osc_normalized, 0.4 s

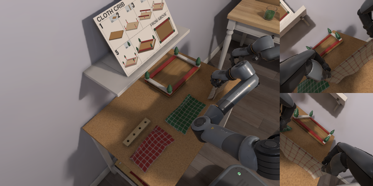R 542 -320 132, 1 0 -100, 98 21 1, 0, tips 16 35 125, 24 51 125, 6 49 125, -14 42 56. L 506 -122 132, 0 0 -100, -99 -15 0, 0, tips 16 -37 125, 24 -52 125, 6 -49 125, -14 -43 56. Base. Camera 106 648 1058, 54 -33 -77, -61 -79 -9

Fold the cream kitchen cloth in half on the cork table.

[-0.022, -0.005, 0.070, 0.000, 0.000, 0.000, 1.00, 0.000, 0.000, 0.000, 0.000, 0.000, 0.000, 0.000, 0.000, 0.000, 0.000, 0.000, 0.000, -0.020, -0.003, 0.068, 0.000, 0.000, 0.000, 1.00, 0.000, 0.000, 0.000, 0.000, 0.000, 0.000, 0.000, 0.000, 0.000, 0.000, 0.000, 0.000, 0.000, 0.000, 0.000]
